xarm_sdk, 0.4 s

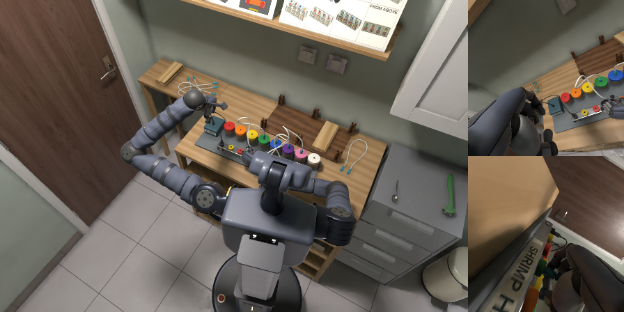R 524 164 937, 98 4 -19, -4 100 0, 0, tips 17 40 104, 19 54 108, 6 45 63, -10 41 60, -22 40 55. L 422 322 1250, 0 1 -100, -100 0 0, 15, tips 17 -26 106, 17 -68 108, 7 -44 74, -10 -41 66, -21 -39 60. Base. Camera -403 -20 2204, 56 17 -81, 26 -97 -3
right.set_servo_cartesian([523.9, 164.0, 937.1, -178.6, 79.1, -176.4])
right.set_gripper_position(0)
right.move_thumb(17.2, 40.4, 104.5)
right.move_index(18.9, 53.8, 107.8)
right.move_middle(6.3, 44.9, 63.4)
right.move_ring(-10.2, 41.4, 60.1)
right.move_little(-21.6, 40.4, 54.6)
left.set_servo_cartesian([422.2, 322.1, 1250.5, 180.0, 0.4, -89.9])
left.set_gripper_position(133)
left.move_thumb(16.8, -25.7, 106.1)
left.move_index(17.1, -67.9, 108.0)
left.move_middle(6.6, -43.6, 74.1)
left.move_ring(-9.7, -40.5, 66.5)
left.move_little(-21.0, -39.0, 59.7)
base.move(0.0, 0.0, 0.0)

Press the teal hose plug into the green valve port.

right.set_servo_cartesian([520.9, 164.7, 942.8, -179.8, 79.6, -177.2])
right.set_gripper_position(148)
right.move_thumb(17.4, 24.8, 106.4)
right.move_index(16.9, 69.0, 107.1)
right.move_middle(6.3, 43.4, 74.8)
right.move_ring(-10.2, 41.3, 63.5)
right.move_little(-21.5, 39.9, 58.5)
left.set_servo_cartesian([420.4, 321.8, 1251.4, 180.1, 0.4, -89.9])
left.move_thumb(16.6, -26.0, 106.2)
left.move_index(16.5, -67.8, 107.9)
left.move_middle(6.6, -43.6, 74.0)
left.move_ring(-9.8, -40.0, 66.2)
left.move_little(-21.1, -38.7, 59.2)
base.move(0.1, 0.0, 0.0)
